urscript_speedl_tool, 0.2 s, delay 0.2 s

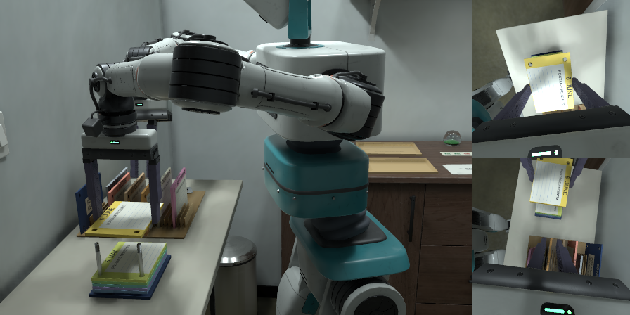R -225 350 1057, -2 94 -34, -99 2 12, 26. L -223 372 871, -2 100 1, -99 -2 13, 104. Base. Camera 505, -1 29 96, 100 3 0

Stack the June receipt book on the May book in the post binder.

speedl(in_tool([0.000, 0.000, 0.000, 0.00, 0.00, 0.00]), a=5) # right
rq_move(204) # right
speedl(in_tool([0.000, 0.002, 0.000, 0.02, -0.01, 0.00]), a=5) # left
rq_move(55) # left
set_base([0.000, 0.000, 0.00])
